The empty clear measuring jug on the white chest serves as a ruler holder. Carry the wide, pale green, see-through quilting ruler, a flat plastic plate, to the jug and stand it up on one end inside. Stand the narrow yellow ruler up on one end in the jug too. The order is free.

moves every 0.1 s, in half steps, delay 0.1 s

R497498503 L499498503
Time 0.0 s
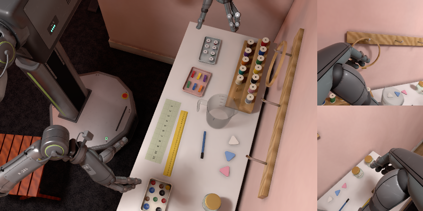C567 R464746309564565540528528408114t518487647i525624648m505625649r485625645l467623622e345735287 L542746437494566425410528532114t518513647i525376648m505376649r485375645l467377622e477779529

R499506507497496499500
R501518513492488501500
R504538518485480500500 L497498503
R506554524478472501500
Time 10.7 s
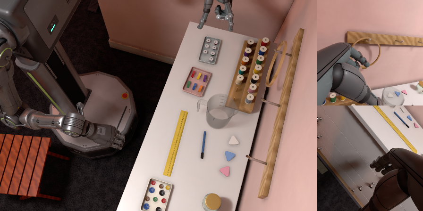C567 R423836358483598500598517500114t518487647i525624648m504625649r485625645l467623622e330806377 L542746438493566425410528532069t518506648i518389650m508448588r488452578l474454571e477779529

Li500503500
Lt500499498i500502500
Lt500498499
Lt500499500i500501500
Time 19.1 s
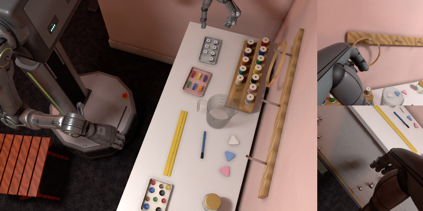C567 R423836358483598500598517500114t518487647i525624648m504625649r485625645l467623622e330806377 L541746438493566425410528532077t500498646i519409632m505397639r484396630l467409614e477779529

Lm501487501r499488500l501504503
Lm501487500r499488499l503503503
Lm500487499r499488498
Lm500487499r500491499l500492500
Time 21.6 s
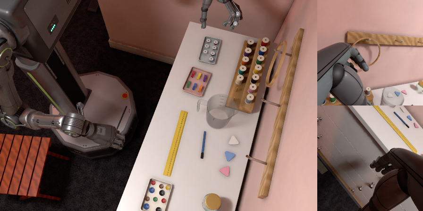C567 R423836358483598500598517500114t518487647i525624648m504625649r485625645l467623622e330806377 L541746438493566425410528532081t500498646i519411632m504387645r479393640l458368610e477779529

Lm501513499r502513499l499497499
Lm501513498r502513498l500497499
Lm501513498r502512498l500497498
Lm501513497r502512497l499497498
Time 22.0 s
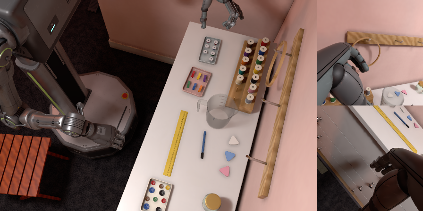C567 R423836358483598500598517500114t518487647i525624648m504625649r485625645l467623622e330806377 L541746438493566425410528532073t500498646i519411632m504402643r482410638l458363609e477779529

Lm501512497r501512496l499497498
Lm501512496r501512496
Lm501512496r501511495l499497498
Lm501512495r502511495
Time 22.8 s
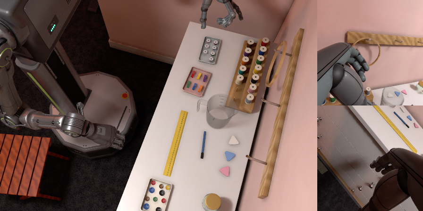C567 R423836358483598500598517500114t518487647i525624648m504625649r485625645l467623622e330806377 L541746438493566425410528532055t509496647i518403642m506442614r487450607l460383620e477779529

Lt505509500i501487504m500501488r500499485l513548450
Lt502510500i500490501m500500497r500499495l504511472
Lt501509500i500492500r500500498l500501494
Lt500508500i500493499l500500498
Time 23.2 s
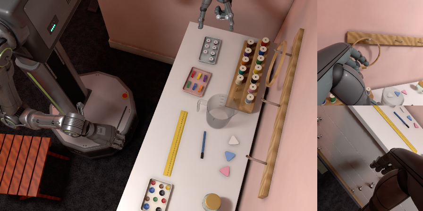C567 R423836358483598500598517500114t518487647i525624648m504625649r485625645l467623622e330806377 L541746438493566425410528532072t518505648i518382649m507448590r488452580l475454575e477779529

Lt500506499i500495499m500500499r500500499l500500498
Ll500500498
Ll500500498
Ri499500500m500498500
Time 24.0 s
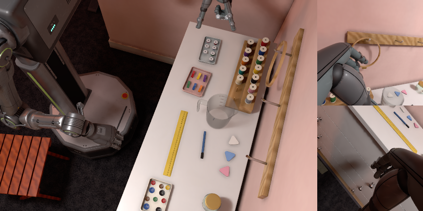C567 R423836358483598500598517500099t518487647i522624648m505585639r485591642l468606629e330806377 L541746438493566425410528532083t518513647i518376648m507448588r488452579l474454571e477779529

Rm502480464r503472444l506453446
Rm501495485l502486457
Rm501498492l499501480
Ri500498501m500500494l500501493 Lt500498501
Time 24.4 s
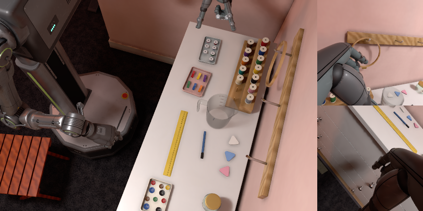C567 R423836358483598500598517500083t518487647i518624648m507552594r488548580l474545576e330806377 L541746438493566425410528532083t518513647i518376648m507448588r488452579l474454571e477779529

R499504503500498500500t500503501i499491502l501501497 L489508505501504497500t500491501i500504501
R499510507500494500500t500507501i499487501 L477526512506508493500t500488501i500507501
R501518513499488498500t500510501i500487501 L458552523510514489500t500487500i500510501
R503524516498484496500t500511500i500490499l500500499 L441572530514520483500t500489500i500510501
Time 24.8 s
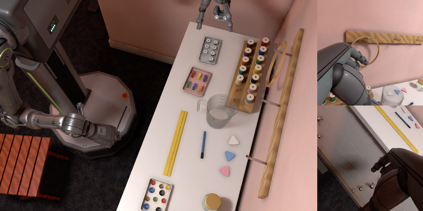C567 R423838359483598499598517502072t518492648i518612649m507552588r488547579l475546572e331806377 L539749439493567426411529535070t518502648i518382649m507448588r488452579l474454571e476780530

R505532522498480494500t500510500i500490500 L427588538517526479500t500489500i500510500
R504538524498476494500t500510500i500490495 L422596541517528479500t500491498i500510500
R505542526497474493500t500510500i500490490 L419600544517528479500t500490492i500510498
R504546529497474493500t500510495i501490485 L419600544517528479500t500489484i500510493
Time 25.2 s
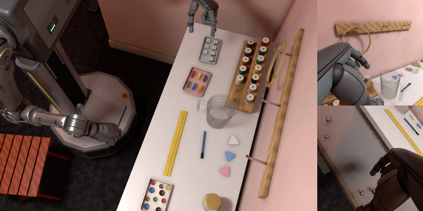C567 R424843362485599496598515514052t518505648i518599647m507552588r488547579l474546571e330807382 L528764445492575434421535550050t518489647i518395649m507448588r488452579l474454571e465787537

R504548529497474493500t500511489i502491485 L419602544517528479500t501490482i500511487
R504548529497472493500t500510484i501491491 L421602543517528479500t501494488i501510484
R505548526497472493500t500508486i500496496 L421602545517528479500t501494495i501509488
R505550526497472493500t501508490i500497499 L423602544518528481500t500498498i500502499
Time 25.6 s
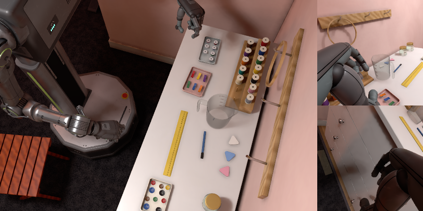C567 R426851367490599492595512529032t519519635i519586630m507552588r488547579l474546571e330807389 L515782454492582443435539565030t519477629i519410634m507448588r488452579l474454571e450794544

R505550526497472493500t501504495 L423602544518528481500t501493498i500503502m500500498r500500498l501500498
R507552527496472491500t500503498i500498500 L424604546518528481500t500502500i500500498m500501500r500500499l501500500
R509552526496474491500t500501499i500499500 L427606547520530480500t501499500i501502495m500500501r500500501
R511552526499474492500t500502500 L427606549520530480500t500500501m500500501r500500501
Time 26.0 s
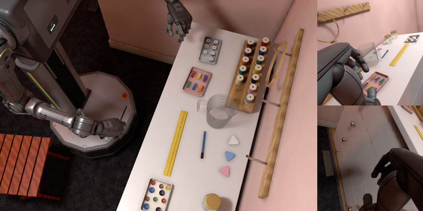C567 R427860371496599489589509544025t519525628i520584630m507552588r488547579l474546571e331807394 L502800462494588453451538579025t520474628i519413631m507448588r488452578l475454571e434799549

R513552525499474492500i500498500r500500499 L429606548520530480500i500503499
R515552524499472492500t501504500i501496499m500500497r500501497l501501498 L430608546518528481500t500496499i501507498m500500498r500500498l500500498
R513552525497472493500t501501500i500501500m500499500r500501500l501500500 L434612544518528481500t501489497i502512496m500500496r500500496l500500497
R515552524497472493500i500502500m500500501r500500501 L436614543518528481500t500499500i500501500m500500501r500500501l500500499
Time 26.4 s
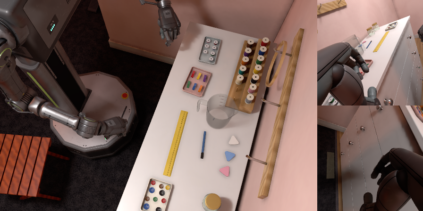C567 R430870375502599487581505558021t520528628i520581629m507552587r488548577l475547570e333807396 L491819470497593464470533589020t520471628i520418628m507448587r488452578l475454570e419801552

R515552524497472493500t500499500 L440616542518526481500t500503501i499496502m500500502r500500502l500500501
R514552522498472494500 L441618539516526482500
R514552522499472494500 L446620537516524482500
R518554521499472494500 L452624534516524482500
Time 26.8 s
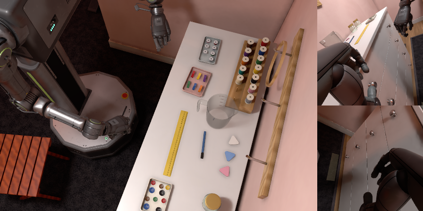C567 R433879379508599486571504571023t520528628i520584629m507552589r488548579l475546571e337808397 L481839478503596473487527595021t520472628i520417629m507448588r488452579l474454571e406803551

R523554518499472494500 L462626532516524482500
R527556517499472494500 L469630529516524482500
R533554516499472494500 L483632525514524483500
R539552514500472496500 L496634521515524485500
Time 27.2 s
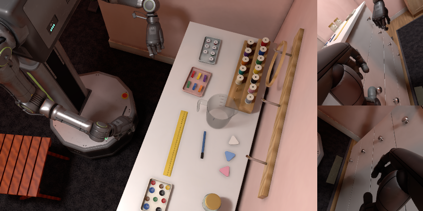C567 R438888383514598487558502581023t520528628i520584629m507552589r488548579l475546571e344809395 L475861484510598481503519598022t520472628i520417629m507448588r488452579l474454571e398805548

R546548511501472497500 L513632516516526487500
R551544506501474497500 L531628511516526487500
R551538502501476497500 L548620505517526488500
R548530501501478497500 L560608502515526489500
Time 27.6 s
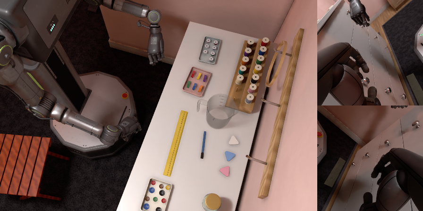C567 R446897385517598490544501590023t520528628i520584629m507552589r488548579l475546571e355810390 L478884487516598487519510598022t520472628i520417629m507448588r488452579l474454571e402807541

R541520500499482498500 L562588502514524492500
R532514499500486500500 L552564499510520493500
R522508499 L535538500507512497500
L517518499
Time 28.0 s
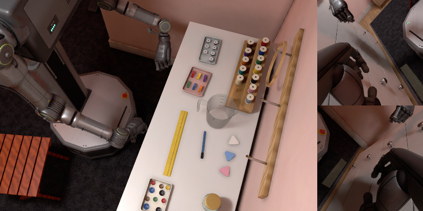C567 R453901385519598492535501594023t520528628i520584629m507552589r488548579l475546571e366809385 L489899487519598492533502595022t520472628i520417629m507448588r488452579l474454571e419807534

L504504500504502498500
hold
hold
hold
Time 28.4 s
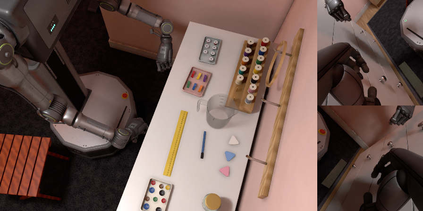C567 R454901385519598492534501594023t520528628i520584629m507552589r488548579l475546571e369809384 L490901487519598493534500594022t520472628i520417629m507448588r488452579l474454571e423806532

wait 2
L499498498
R500500500
hold
L500500500
hold
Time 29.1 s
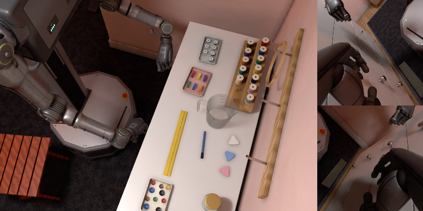C567 R454901385519598492534501594023t520528628i520584629m507552589r488548579l475546571e369809384 L490901487519598493534500594022t520472628i520417629m507448588r488452579l474454571e423806532

L500498500
hold
Li503505502
Li504510496
Li504510496
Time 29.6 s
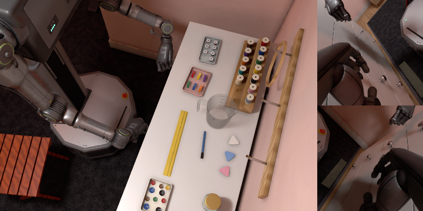C567 R454901385519598492534501594023t520528628i520584629m507552589r488548579l475546571e369809384 L490901487519598493534500594020t520472628i522419630m507448588r488452579l474454571e423806531

Li503510495
Li502509494
Li501509494
Li501508494
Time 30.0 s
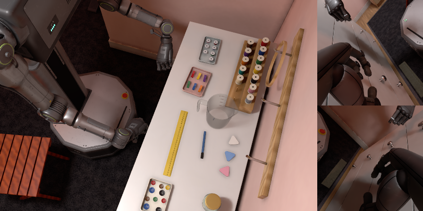C567 R454901385519598492534501594023t520528628i520584629m507552589r488548579l475546571e369809384 L490901487519598493534500594014t520472628i526433623m507448588r488452579l474454571e423806531

Li500508493
Li500507493
Li499507493
Li499506493
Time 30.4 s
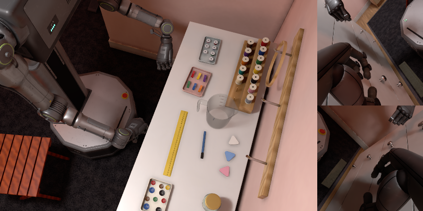C567 R454901385519598492534501594023t520528628i520584629m507552589r488548579l475546571e369809384 L490901487519598493534500594009t520472628i525442614m507448588r488452579l474454571e423806532

Li501506492
Li499506493
Li499505494
Ri501498501 Li499505495
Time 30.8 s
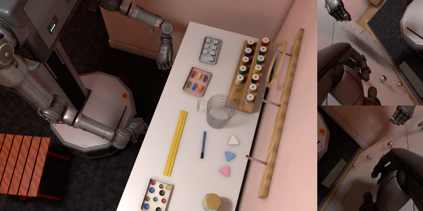C567 R454901385519598492534501594023t520528628i520584629m507552589r488548579l475546571e369809384 L490901487519598493534500594005t520472628i525450605m507448588r488452579l474454571e423806532

Ri503495503 Li499505495
Ri504490496 Li499505495
Ri503490496 Li499505495
Ri503490495 Li500505495
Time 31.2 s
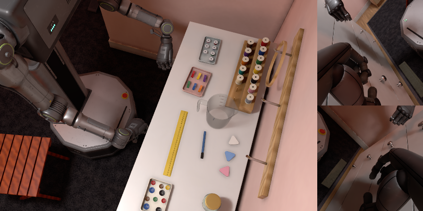C567 R454901385519598492534501594019t520528628i524576629m507552589r488548579l475546571e369809384 L490901487519598493534500594002t520472628i524456598m507448588r488452579l474454571e423806531

Ri502491495 Li500504496
Ri501491494
Ri500491494
Ri500492493
